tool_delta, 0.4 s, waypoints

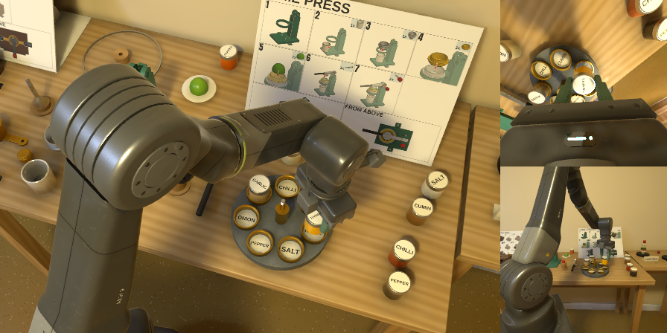R 122 858 388, 0 100 0, 50 0 -87, 41. Base. Camera 957, 0 87 50, 100 0 0

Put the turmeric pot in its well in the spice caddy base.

R500501522500500500488 B500500500
